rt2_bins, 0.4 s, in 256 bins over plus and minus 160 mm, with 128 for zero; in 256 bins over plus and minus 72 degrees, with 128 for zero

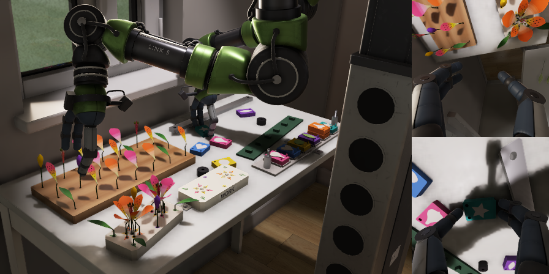R 484 -142 21, 0 0 -100, 93 -36 0, 63, tips 0 -41 145, 12 40 147, -12 40 147. L 317 422 192, 24 14 -96, -92 35 -18, 64, tips 0 41 146, 12 -40 147, -12 -40 147. Base. Camera -373 859 608, 59 -69 -43, -75 -66 4

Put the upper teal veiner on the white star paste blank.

0 128 128 128 128 128 128 142 128 132 128 128 125 128 128 124 128 128 128 128 128 128 128 125 128 128 128 128 128 128 128 128 128 128 128 128
